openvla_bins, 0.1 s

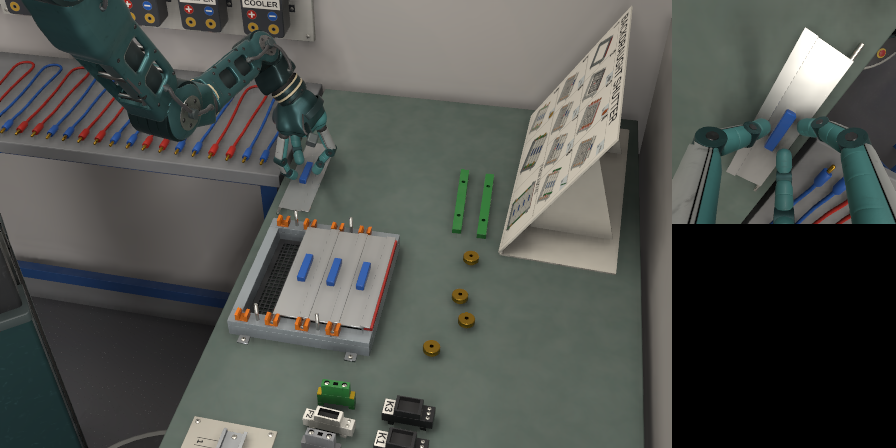R -62 -110 1643, 3 75 66, -97 -13 20, 34, tips 0 -26 153, 22 13 153, -22 12 152. Base. Camera 1022, -4 -75 -66

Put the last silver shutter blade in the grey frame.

128 130 129 128 128 128 58 128 128 128 128 128 128 128 128 128 128 128 128
